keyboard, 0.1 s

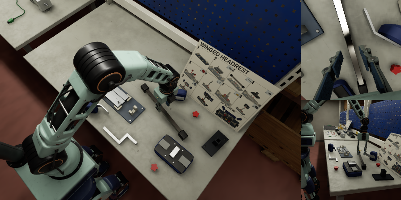R 72 902 409, 0 100 0, 82 0 57, 46. Base. Camera 1830, 0 90 44, 100 0 0

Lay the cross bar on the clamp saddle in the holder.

> f11
